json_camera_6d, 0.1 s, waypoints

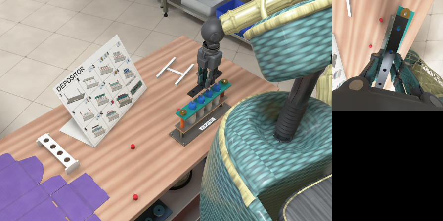R 161 -122 1332, -2 68 73, 73 50 -45, 26. Base. Camera 1106, 2 -69 -72
{"arm": {"position": [0.161, -0.122, 1.332], "rotation": [0.678, -0.527, 0.512, 0.735, 0.504, -0.454], "gripper": 0.026}, "base": [0.000, 0.000, 0.000]}

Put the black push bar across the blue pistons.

{"arm": {"position": [0.163, -0.110, 1.331], "rotation": [0.704, -0.507, 0.498, 0.710, 0.519, -0.475], "gripper": 0.000}, "base": [0.000, 0.000, 0.000]}
